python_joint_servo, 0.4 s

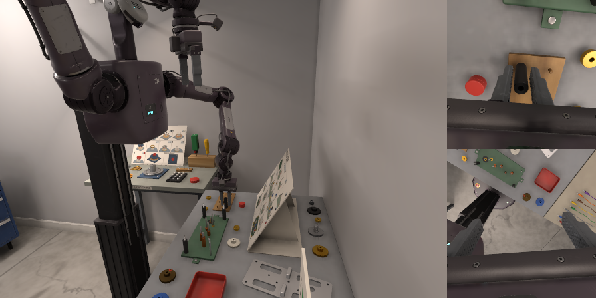R joints 170 31 -122 117 -80 66 125, 334 -137 606, 0 1 -100, 59 -81 -1, 110. L joints 71 42 -124 103 -47 -23 57, 332 193 36, 0 0 -100, -100 0 0, 23. Torso joints 937. Base. Camera 579 -796 622, -23 93 -30, 97 22 -5
right.servo_j([2.975, 0.545, -2.123, 2.036, -1.396, 1.145, 2.184])
right.gripper.move(0.110)
left.servo_j([1.246, 0.733, -2.159, 1.804, -0.820, -0.404, 0.988])
left.gripper.move(0.023)
torso.move(0.937)
base.move(0.000, 0.000, 0.000)

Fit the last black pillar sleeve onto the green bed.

left.servo_j([1.259, 0.744, -2.153, 1.823, -0.836, -0.403, 0.996])
left.gripper.move(0.000)
